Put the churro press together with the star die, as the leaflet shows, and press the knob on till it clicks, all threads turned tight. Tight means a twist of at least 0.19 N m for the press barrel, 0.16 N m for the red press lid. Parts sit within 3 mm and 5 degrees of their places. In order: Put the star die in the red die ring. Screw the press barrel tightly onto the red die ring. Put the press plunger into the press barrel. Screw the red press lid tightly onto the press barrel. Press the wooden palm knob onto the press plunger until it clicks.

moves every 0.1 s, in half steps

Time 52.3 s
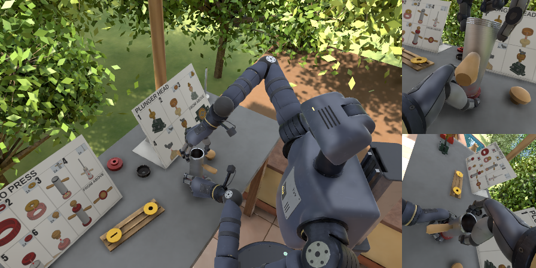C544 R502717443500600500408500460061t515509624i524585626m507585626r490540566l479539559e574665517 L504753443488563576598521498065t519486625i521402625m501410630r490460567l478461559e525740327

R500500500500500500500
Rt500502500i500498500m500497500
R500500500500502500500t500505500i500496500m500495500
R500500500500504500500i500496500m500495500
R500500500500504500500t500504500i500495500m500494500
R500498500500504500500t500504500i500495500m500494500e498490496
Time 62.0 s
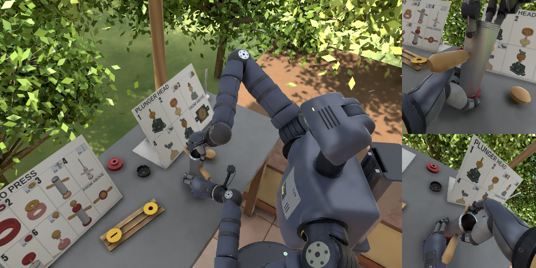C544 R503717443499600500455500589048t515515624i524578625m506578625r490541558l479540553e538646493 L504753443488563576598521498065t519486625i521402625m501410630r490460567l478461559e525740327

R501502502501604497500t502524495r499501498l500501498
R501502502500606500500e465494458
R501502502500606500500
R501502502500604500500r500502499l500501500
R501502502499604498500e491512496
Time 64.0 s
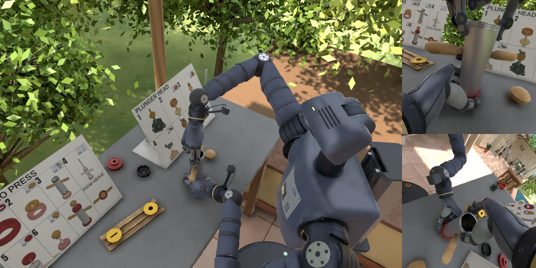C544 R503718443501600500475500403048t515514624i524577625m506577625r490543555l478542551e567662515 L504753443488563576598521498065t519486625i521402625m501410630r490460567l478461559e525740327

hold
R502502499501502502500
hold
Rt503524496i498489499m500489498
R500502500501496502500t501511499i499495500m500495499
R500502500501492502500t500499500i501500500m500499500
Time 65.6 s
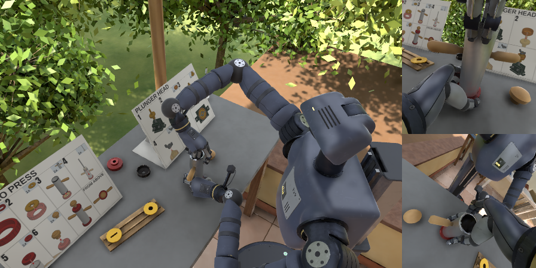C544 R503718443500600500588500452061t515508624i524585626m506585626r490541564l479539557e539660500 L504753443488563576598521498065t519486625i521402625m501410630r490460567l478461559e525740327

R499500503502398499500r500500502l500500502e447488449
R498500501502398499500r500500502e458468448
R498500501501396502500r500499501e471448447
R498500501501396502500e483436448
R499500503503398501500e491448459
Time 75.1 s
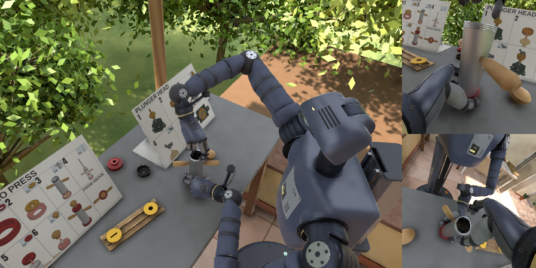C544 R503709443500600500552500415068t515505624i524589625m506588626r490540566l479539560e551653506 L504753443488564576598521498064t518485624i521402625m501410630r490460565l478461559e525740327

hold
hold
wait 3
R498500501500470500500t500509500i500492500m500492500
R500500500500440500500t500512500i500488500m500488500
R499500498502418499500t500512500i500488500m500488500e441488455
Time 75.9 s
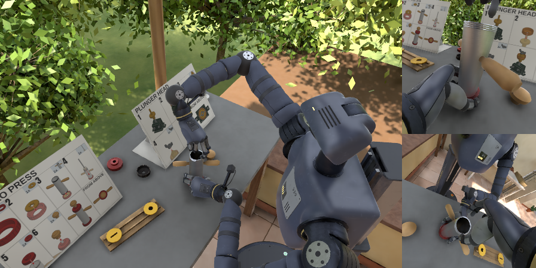C544 R503708443500600500570500428053t515512624i524581625m506581626r490540566l479539560e546653502 L504753443488564576598521498064t518485624i521402625m501410630r490460565l478461559e525740327

R499500498502404499500t500503500i499498500m500498499
R499500498500398500500t501516498i499493499m500493498r500500498l500501498
R500502500500396500500t500503500i500497500m500498500r500501500l500501500e452490451
R500500500502396499500t500505499i500495499m500496499r500501500e463474450
R499500498502396499500t500495501i500500501m500501501r500500501l500499501e476456447
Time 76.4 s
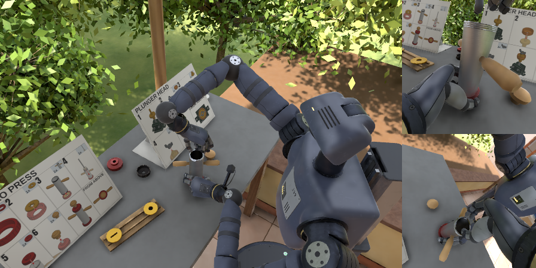C544 R503709443500600500599500516034t515524624i524573625m506573625r490541566l479540559e532649489 L504753443488564576598521498064t518485624i521402625m501410630r490460565l478461559e525740327

R499500498503398501500i500501500e494440451
R502498499501398502500e503448464
R502498499500398500500t500499500e513452474
R501500502502400499500e517464489
R500500500502418499500
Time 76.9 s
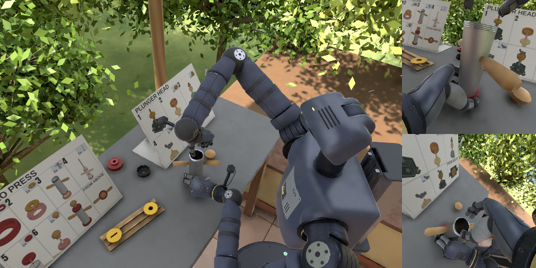C544 R503708443500600500542500591038t515520624i524574625m506574626r490540566l478539560e534636481 L504753443488564576598521498064t518485624i521402625m501410630r490460565l478461559e525740327

R499498503500440500500
R500492516500466500500
R503484535500488500500
R507476558500496500500e547498545
R508468578500496500500e563502557
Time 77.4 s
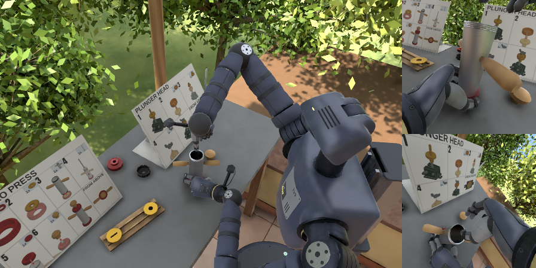C544 R503705450500600500513500599038t515520624i524574625m506574626r490540566l478539560e541636489 L504753443488564576598521498064t518485624i521402625m501410630r490460565l478461559e525740327

R509464591500496500500e569514563
R509466595500496500500e574522564
R510468597500496500500e574528560
R509470600502494499500e573534554
R510474602502494499500e572536547
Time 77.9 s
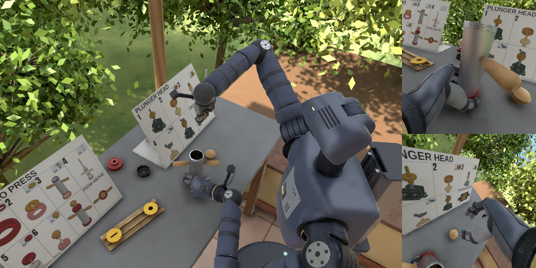C544 R506696476500600499508501600038t515520624i524574625m506574626r490540566l478539560e561642506 L504753443488564576598521498064t518485624i521402625m501410630r490460565l478461559e525740327

R510478602503496501500e570534539
R509480603503496501500e566534532
R509482603502494499500e559540529
R510486604502494499500e553546526
R510490604503496501500
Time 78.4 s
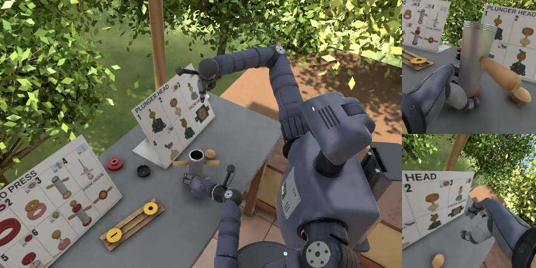C544 R508691505501600499502501600038t515520624i524574625m506574626r490540566l478539560e579653515 L504753443488564576598521498064t518485624i521402625m501410630r490460565l478461559e525740327

R510494604501496502500
R510496604500494500500e528566517
R510498604503494501500e523560513
R510500606503496501500e518550508
R510500604503496501500e510540506
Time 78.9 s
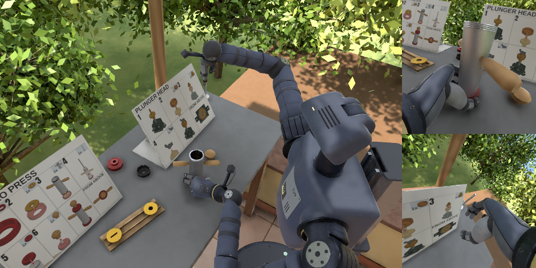C544 R511690533500600499497501600038t515520624i524574625m506574626r490540566l478539560e587669519 L504753443488564576598521498064t518485624i521402625m501410630r490460565l478461559e525740327

R510504604502494499500
R508504605503494501500
R508506605503496501500
R510512604503496501500
R509516603503494501500
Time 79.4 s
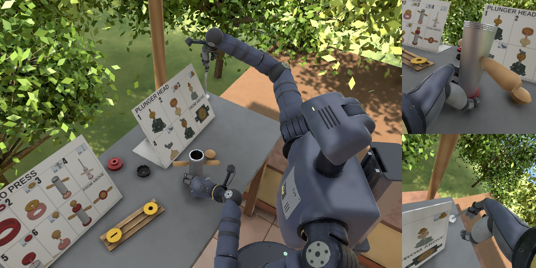C544 R514692562501600499492501600038t515520624i524574625m506574626r490540566l478539560e588673520 L504753443488564576598521498064t518485624i521402625m501410630r490460565l478461559e525740327

R506524595503494501500
R504528582501494502500
R504528557
R501522531503498501500
R499514514
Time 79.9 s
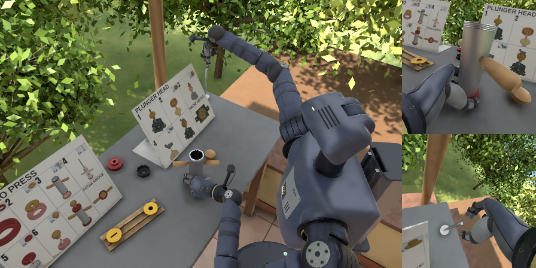C544 R516699581501600499488501599038t515520624i524574625m506574626r490540566l478539560e587673520 L504753443488564576598521498064t518485624i521402625m501410630r490460565l478461559e525740327

R497506506
hold
R498500501
hold
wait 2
R500512500t500505500i500496500m500495500
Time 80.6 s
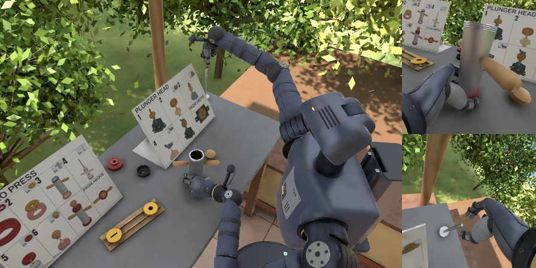C544 R515700582501600500488500599038t515520624i524574625m506574626r490540566l478539560e587673520 L504753443488564576598521498064t518485624i521402625m501410630r490460565l478461559e525740327

R500526500
R501536502t500505500i500496500m500494500
R498538501t500504500i500496500m500494500
R498536501t500504500i500496500m500494500
R500528500t500504500i500496500m500494500
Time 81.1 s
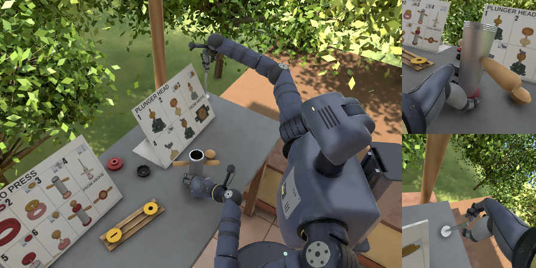C544 R515709582501600500488500599023t515527624i524567625m506564626r490540566l478539560e588676520 L504753443488564576598521498064t518485624i521402625m501410630r490460565l478461559e525740327

R502516499t500504500i500496500m500494500
Rt500504500i500496501m500494500
Rt499504500i500496500m500494499
Rt499504500i500495500m500494500
Rt500505500i500494500m500495500
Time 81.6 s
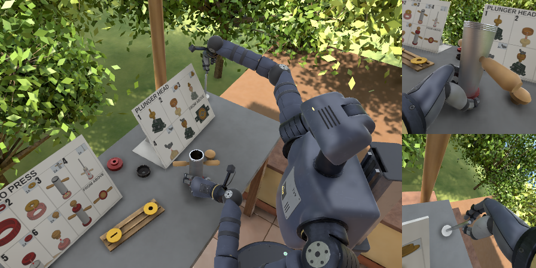C544 R515711582500600500488500599009t515533625i524561625m506555625r490540566l478539560e589676520 L504753443488564576598521498064t518485624i521402625m501410630r490460565l478461559e525740327

Rt500505500i500495500m500495500
Rt500500499i500494500m500500499
Rt500502499i500498499m500498499
Rt500508498i499497499m500497498r500500499l501501499
Rt501508498i499499499m500497499r500500497l501501498
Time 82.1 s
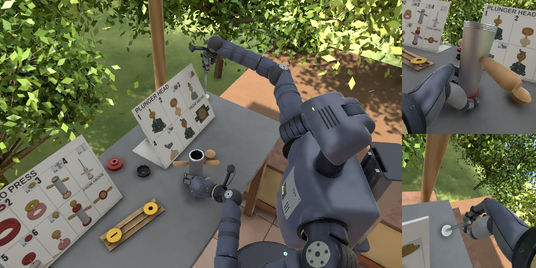C544 R515711582500600500488500599004t515535625i524556626m506553625r490540566l479539559e589676520 L504753443488564576598521498064t518485624i521402625m501410630r490460565l478461559e525740327

Rl501500497
Rt501505499i500497499r500500497l500500497
hold
Rt500505499r500501498
hold
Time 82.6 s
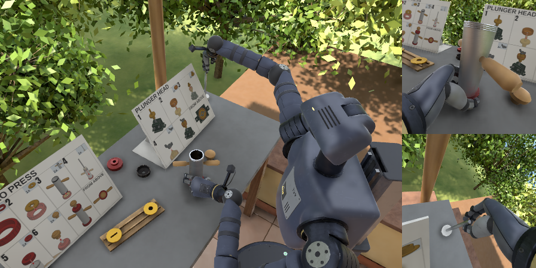C544 R515711582500600500488500599003t515536625i524557626m506552625r490541561l479539556e589676520 L504753443488564576598521498064t518485624i521402625m501410630r490460565l478461559e525740327

R498498501
R498494501
R501488497501498502500
R503478496501496502500
R507468496500496500500
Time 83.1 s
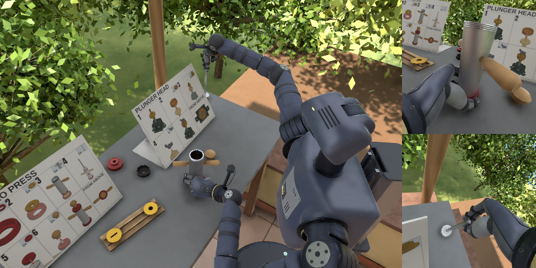C544 R516707582500600500486500599003t515536625i525557626m506552625r490541561l479539556e589676520 L504753443488564576598521498064t518485624i521402625m501410630r490460565l478461559e525740327

R508458493500494500500
R510448490500490500500i498496498l500501499
R516438487500486500500t501506498r500500499
R520430482499482498500l500501499
R520424478499478498500r500501498
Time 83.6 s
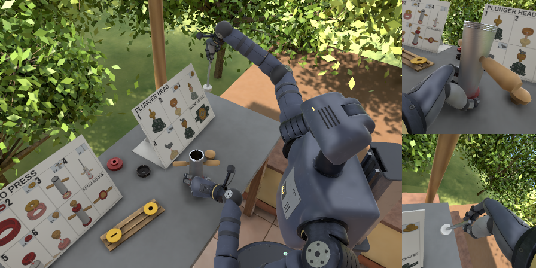C544 R520691578500600500473500596003t515536624i523557625m506552625r490541560l478541555e591677520 L504753443488564576598521498064t518485624i521402625m501410630r490460565l478461559e525740327

R519422469500474500500l501500499
R522424461500472500500
R520430450500472500500
R517436443499470498500
R512446434499468498500
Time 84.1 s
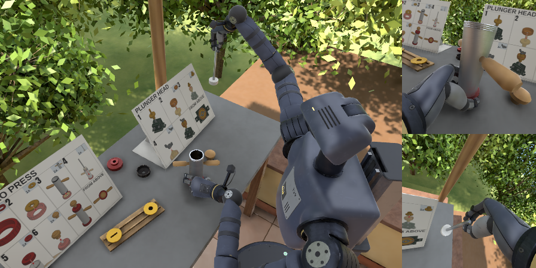C544 R525672565500600500448500585003t515536624i523557625m506552625r490542559l479541554e593676520 L504753443488564576598521498064t518485624i521402625m501410630r490460565l478461559e525740327

R507454425500468500500
R505464417500468500500
R502472412499470498500
R497480408497470499500
R492486406497470499500
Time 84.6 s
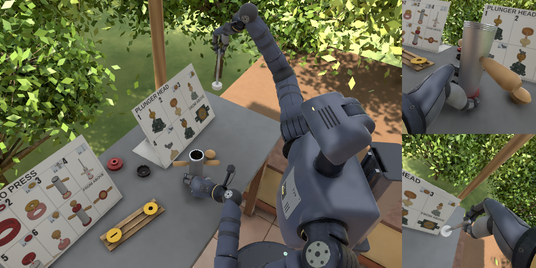C544 R526663542500600501425499567003t515536624i523557625m506552625r490542559l479541554e594677520 L504753443488564576598521498064t518485624i521402625m501410630r490460565l478461559e525740327

R490492403497470499500
R489496401497472499500
R487498402497472499500
R487498402497472499500
R485500403497472499500
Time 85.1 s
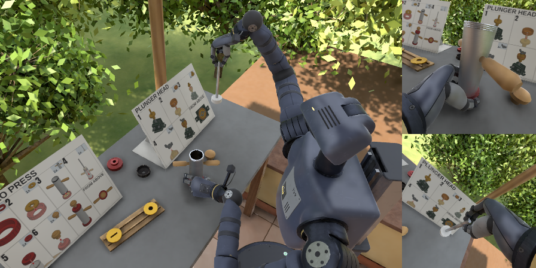C544 R524662515500600501410500544003t515536624i523557625m506552625r490542559l479541554e594676520 L504753443488564576598521498064t518485624i521402625m501410630r490460565l478461559e525740327

R484500401498472501500
R483500402498472501500
R481500403497472499500
R478502402497474499500
R476502403497474499500e479464495
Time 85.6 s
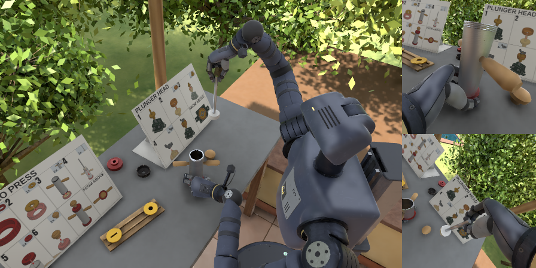C544 R520663489500600501402500520003t515536624i523557625m506552625r490542559l479541554e589671519 L504753443488564576598521498064t518485624i521402625m501410630r490460565l478461559e525740327

R473500405497472499500t499506499
R471498406498472501500
R467502406497472499500
R465502407497474499500
R463502413497474499500
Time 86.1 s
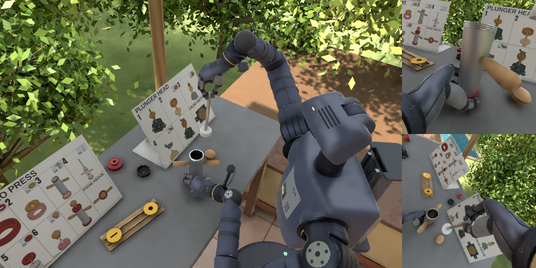C544 R512663464500600501400500494003t515536625i523557625m506552625r490542559l479541554e580659517 L504753443488564576598521498064t518485624i521402625m501410630r490460565l478461559e525740327

R465502419498476501500e464458484
R468504429498478501500
R472504438498480501500
R475504450498484501500
R480504459498488501500t501506498
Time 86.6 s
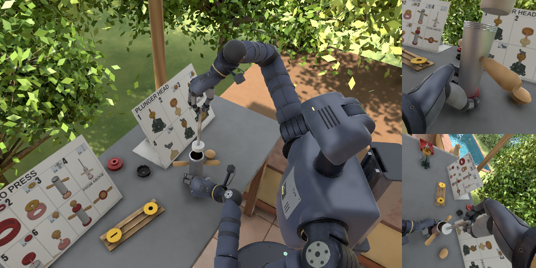C544 R504664446500600501403500475003t515536625i523557625m506552625r490542559l479541554e570650512 L504753443488564576598521498064t518485624i521402625m501410630r490460565l478461559e525740327

R485504469498492501500
R489504481500494500500
R494502489
R498502496
R499500498498500501500
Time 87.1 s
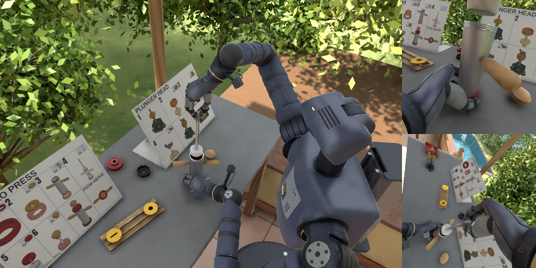C544 R502665442500600501404500471003t515536625i523557625m506552625r490542559l479541554e567648511 L504753443488564576598521498064t518485624i521402625m501410630r490460565l478461559e525740327

hold
hold
R500500500
hold
hold
